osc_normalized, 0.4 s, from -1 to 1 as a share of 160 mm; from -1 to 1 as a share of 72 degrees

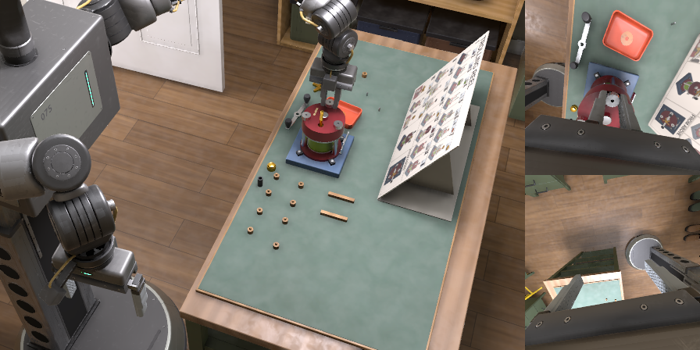R 440 -371 458, 0 0 -100, -99 -10 0, 110. L 551 505 161, 0 0 -100, 100 6 0, 22. Base. Camera 868 -813 1418, -23 61 -76, 93 37 2

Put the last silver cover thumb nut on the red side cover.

[0.000, 0.000, 0.000, 0.000, 0.000, 0.000, -1.00, 0.002, 0.002, -0.001, 0.000, 0.000, -0.112, 0.33, 0.000, 0.000, 0.000]
